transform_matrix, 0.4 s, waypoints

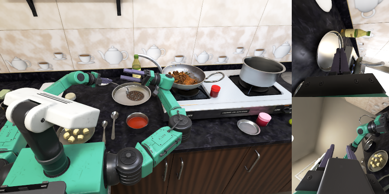R 481 -198 300, -12 94 31, 33 33 -88, 40. L 687 -101 135, 59 -63 -50, 38 -32 87, 1. Camera -240 -209 710, 79 -10 -61, -11 -99 2
right matrix: 0.936 0.330 -0.123 0.481 0.006 0.334 0.943 -0.198 0.352 -0.883 0.311 0.300; gripper: 0.040
left matrix: 0.711 0.378 0.593 0.687 0.701 -0.324 -0.635 -0.101 -0.048 0.867 -0.496 0.135; gripper: 0.001

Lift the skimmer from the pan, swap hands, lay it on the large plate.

right matrix: 0.936 0.331 -0.122 0.480 0.004 0.334 0.943 -0.198 0.353 -0.882 0.311 0.299
left matrix: 0.418 0.513 0.749 0.732 0.903 -0.149 -0.402 -0.080 -0.095 0.845 -0.526 0.084; gripper: 0.000
